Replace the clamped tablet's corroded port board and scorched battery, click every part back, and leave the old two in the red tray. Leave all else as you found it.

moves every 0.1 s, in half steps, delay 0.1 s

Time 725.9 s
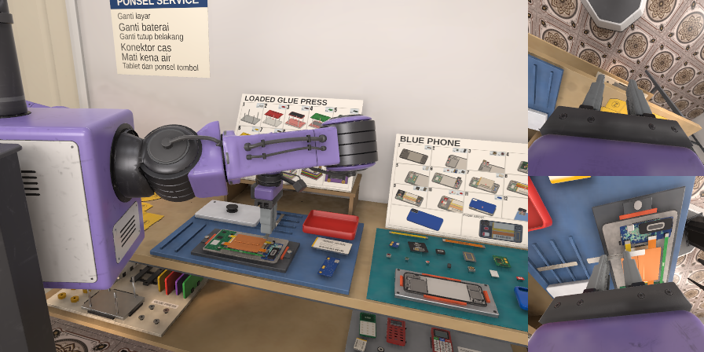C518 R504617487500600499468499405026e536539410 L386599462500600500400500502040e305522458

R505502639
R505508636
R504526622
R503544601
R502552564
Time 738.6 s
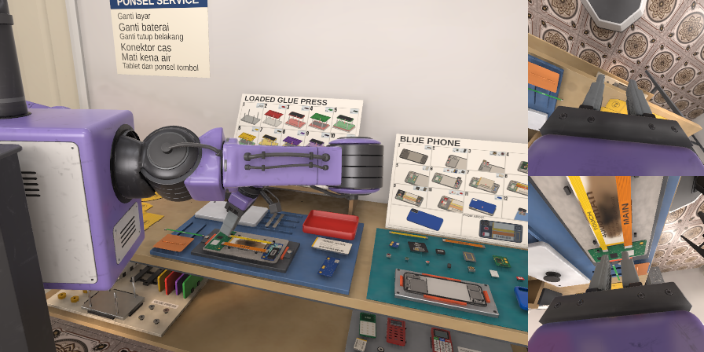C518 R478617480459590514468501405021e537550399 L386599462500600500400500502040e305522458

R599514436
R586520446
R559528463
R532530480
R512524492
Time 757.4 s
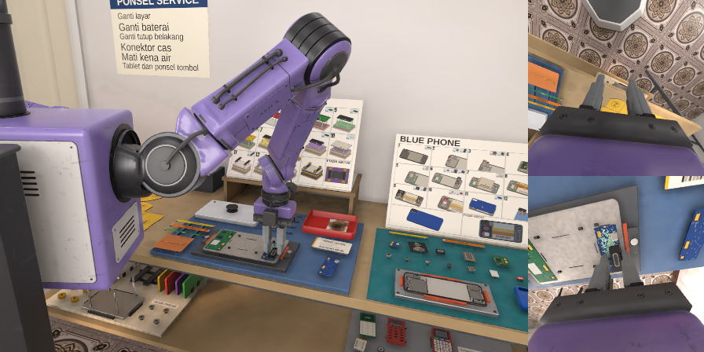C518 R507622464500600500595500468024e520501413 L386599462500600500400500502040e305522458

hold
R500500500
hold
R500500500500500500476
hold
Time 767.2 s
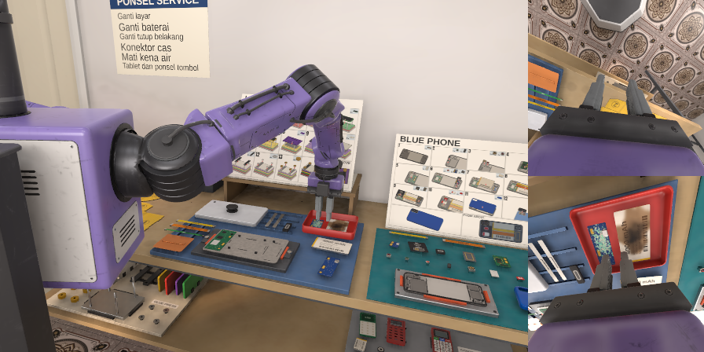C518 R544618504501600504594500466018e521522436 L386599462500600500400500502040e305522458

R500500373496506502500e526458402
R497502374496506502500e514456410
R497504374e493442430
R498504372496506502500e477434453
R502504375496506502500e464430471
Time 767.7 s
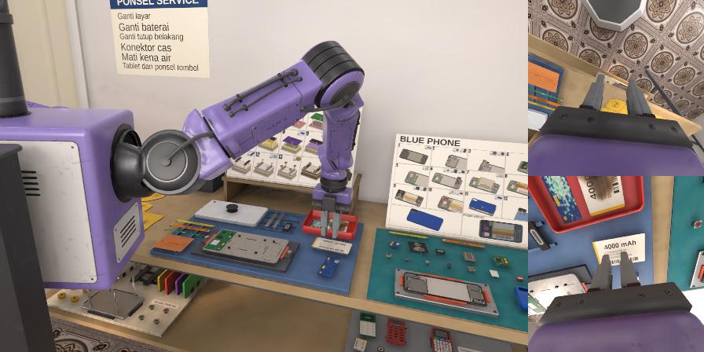C518 R545618477501600502593500463018e526511415 L386599462500600500400500502040e305522458

R503508392496506502500e463442488
R504514413497504500500e470458502
R503520446497504500500e483480512
R503522471e492496516
R500524490
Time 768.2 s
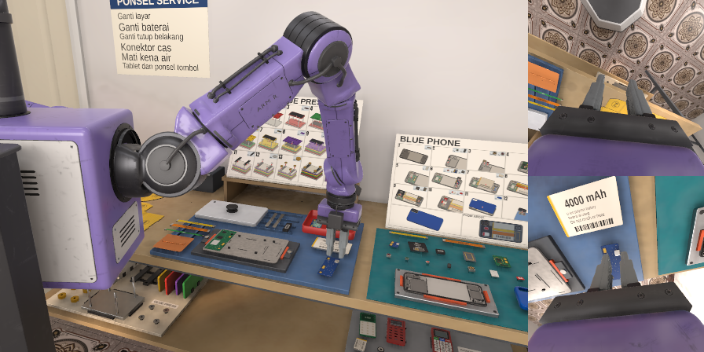C518 R545621458500600501591500459018e520500412 L386599462500600500400500502040e305522458

R501522496
R500514500
hold
hold
hold
R498508499
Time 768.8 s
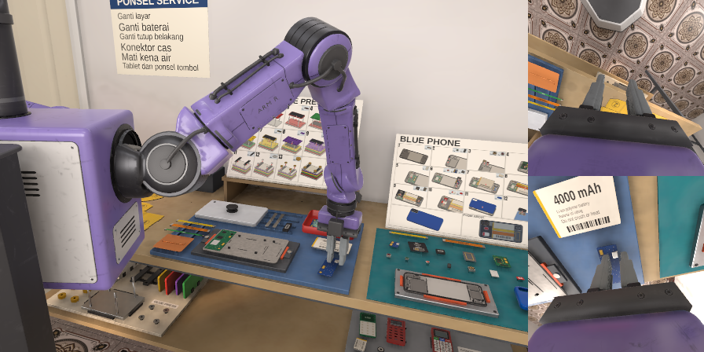C518 R545624457500600500591500459018e520502414 L386599462500600500400500502040e305522458

R497514497
hold
R498506499
hold
hold
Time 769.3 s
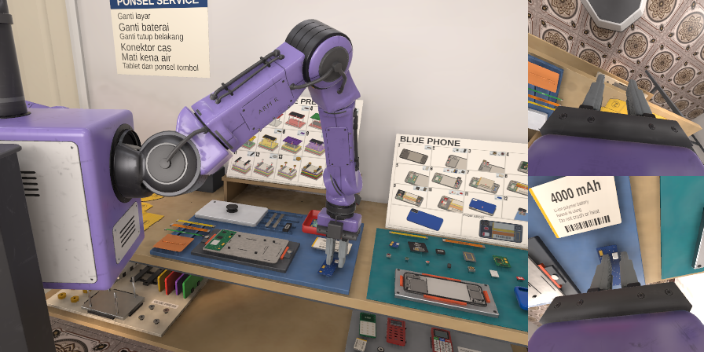C518 R545626457500600500591500459018e521503415 L386599462500600500400500502040e305522458

R498502499500500500481
hold
R501504498
hold
R501500498
R496482502
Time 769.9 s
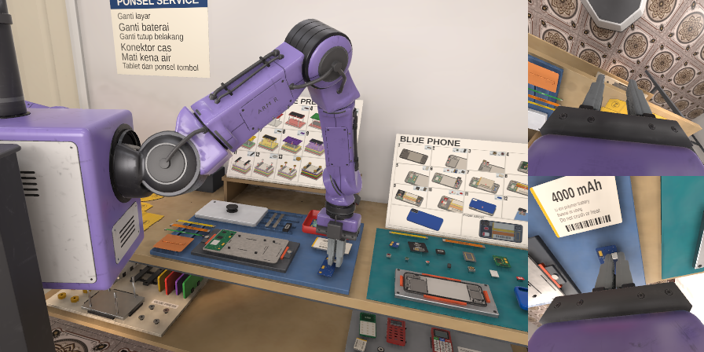C518 R545626457500600501591500459008e521503414 L386599462500600500400500502040e305522458

R484462507498498499500
R450450521500494500500
R414454533500492500500
R385472543499490502500e451462535
R378488548499490502500e450470552
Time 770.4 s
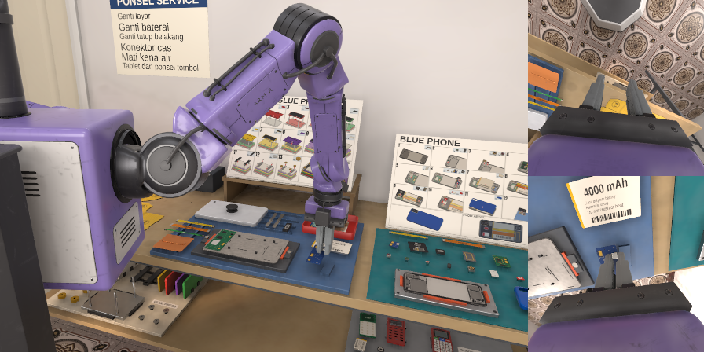C518 R535618461500600500592500462008e516497414 L386599462500600500400500502040e305522458

R381504548499492502500e453482557
R391512542502492501500e459492557
R416522530502494501500
R446526518
R474522510
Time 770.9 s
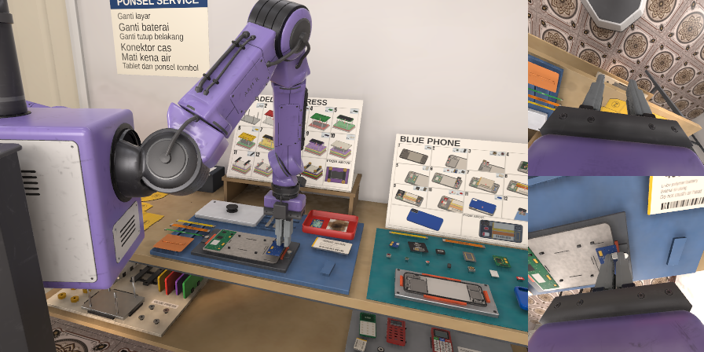C518 R512620469500600500595500468008e506493426 L386599462500600500400500502040e305522458

hold
hold
hold
hold
hold
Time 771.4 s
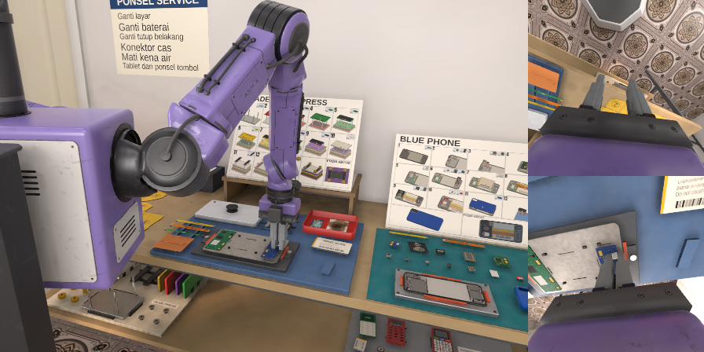C518 R510622470500600500595500468008e505494429 L386599462500600500400500502040e305522458

hold
R502504501500498500500
R503508503
R500508503
R499506502
hold
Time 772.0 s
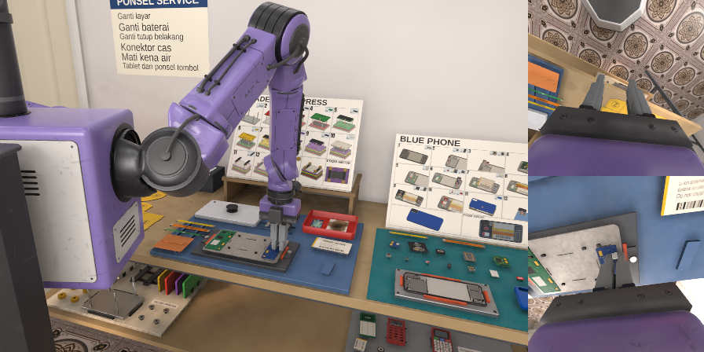C518 R511623471500600500595500469008e505495430 L386599462500600500400500502040e305522458

R500504500500500500510
hold
hold
R500502500
hold
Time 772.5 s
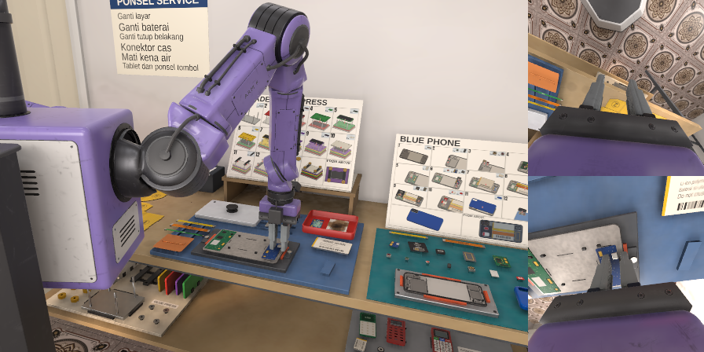C518 R510623471500600500595500469018e505495430 L386599462500600500400500502040e305522458

R498496493
R494492485
R485492480
R481496482500500500481
R485502487
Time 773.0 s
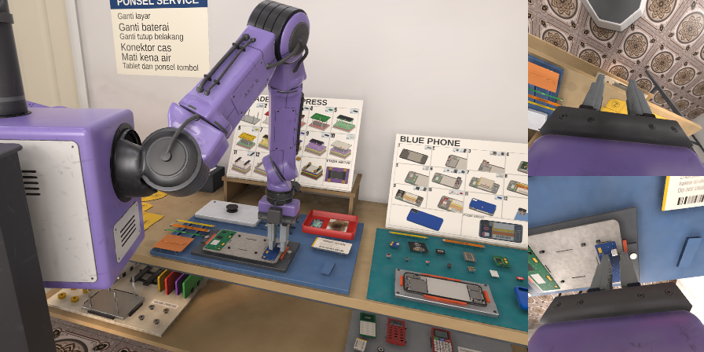C518 R510622469500600500595500469018e505494429 L386599462500600500400500502040e305522458

R492508494
R497514497
R500518500
R500518500
R500522500
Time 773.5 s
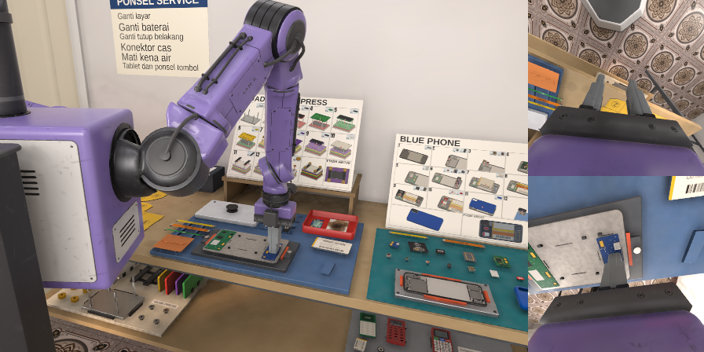C518 R508623467500600500595500469000e504493430 L386599462500600500400500502040e305522458

R500526500
R500530500
hold
hold
hold
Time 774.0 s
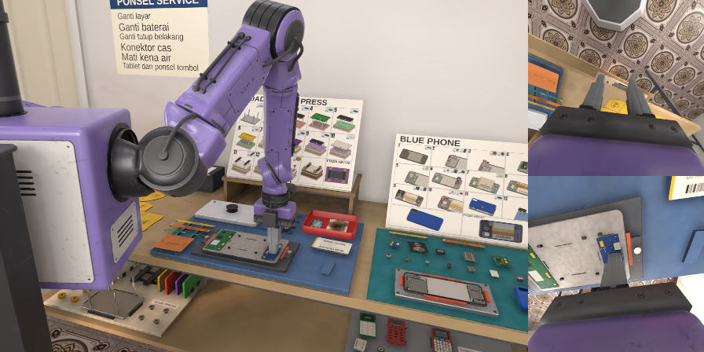C518 R507623467501600501595500469000e504494431 L386599462501600500400501502040e305522458

R500516500
R502502501
R504486508
R507472523
R515466554e503500497
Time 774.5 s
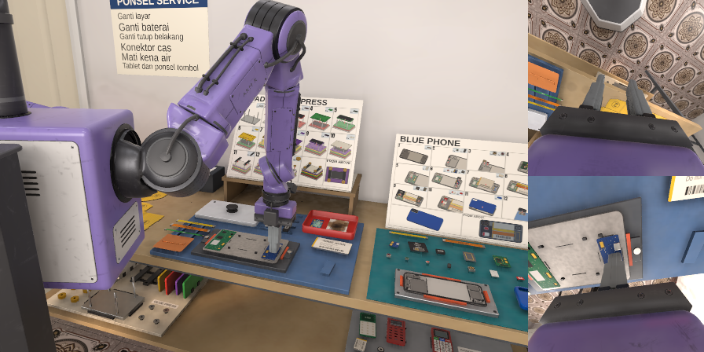C518 R508622468500600500595500469000e504493429 L386599462500600500400500502040e305522458

R521472585500500500524
R528484608
R532496619
R535502619
R534504613e502556558
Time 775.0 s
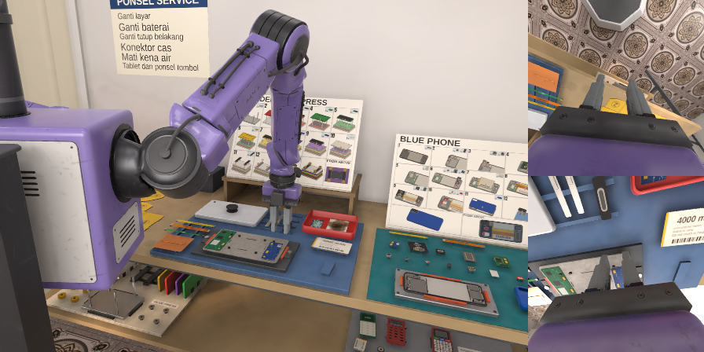C518 R513618488500600499595500469024e506498433 L386599462500600500400500502040e305522458

R527508597
R521514579
R512522549
R508524525
R504524508
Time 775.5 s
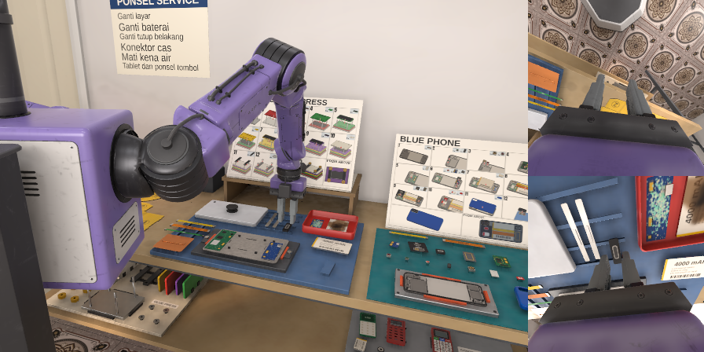C518 R518621506499600499595500469024e506509444 L386599462500600500400500502040e305522458

R502522501
R500514500
hold
hold
hold
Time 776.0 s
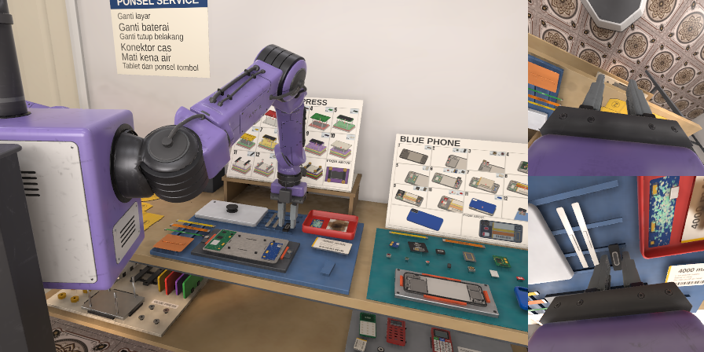C518 R518624506500600500595500469024e506512446 L386599462500600500400500502040e305522458

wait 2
R498482496
R496466486
R490458456
R482466424500498500491e501438449
R477480399e498436442
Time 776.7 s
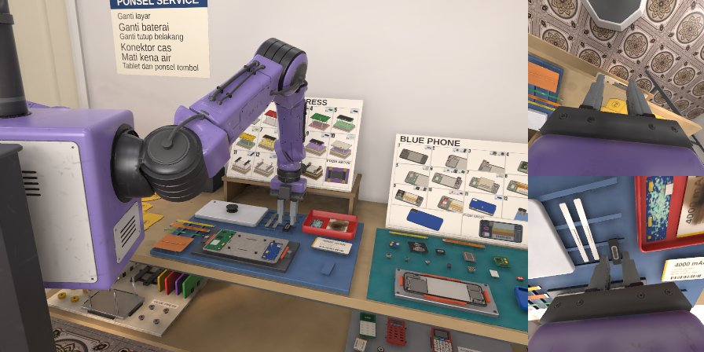C518 R517620504500600500595500469024e507508443 L386599462500600500400500502040e305522458

R476490387500496500500
R473498385
R475502389
R478508404
R483516426497498500500
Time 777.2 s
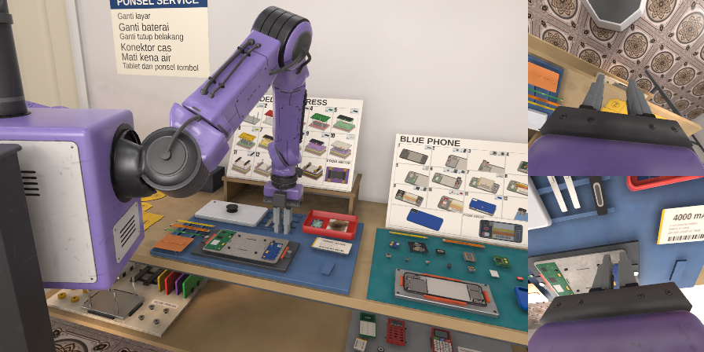C518 R513617481500600501596500471015e506496430 L386599462500600500400500502040e305522458

R490520456
R495520478
R498514493500500500500
hold
R500502500
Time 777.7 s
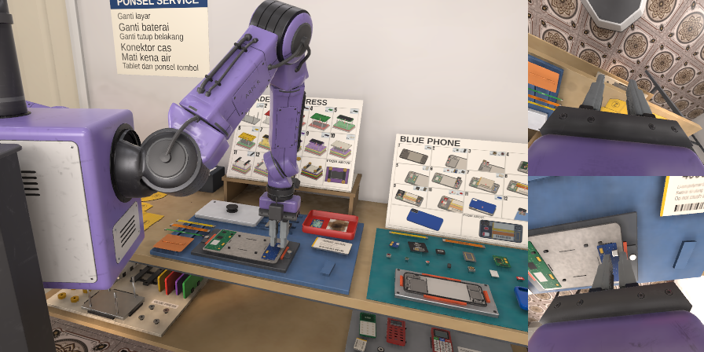C518 R510621470500600500596500471015e506494428 L386599462500600500400500502040e305522458

hold
hold
R500508500e497504510
R500516500e497508516
R500516500
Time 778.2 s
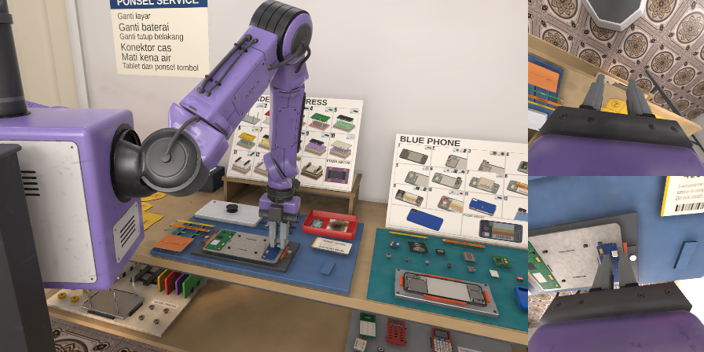C518 R510622470500600500596500471015e506494428 L386599462500600500400500502040e305522458

hold
hold
R500502500500500500485
hold
R501504498
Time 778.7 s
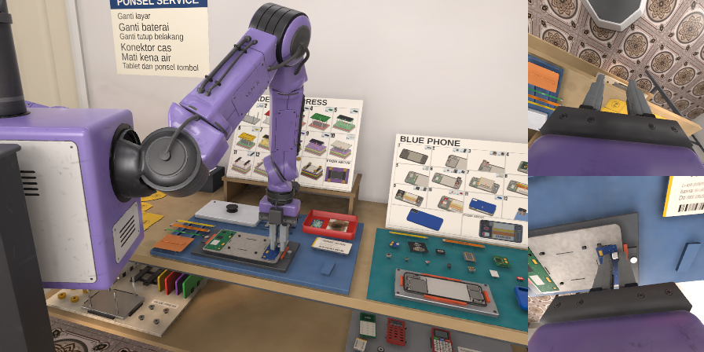C518 R510623471500600500596500471009e506495430 L386599462500600500400500502040e305522458

hold
R501500498
R501496498
R500492500500502500500
R500492500500506500500
R498494499
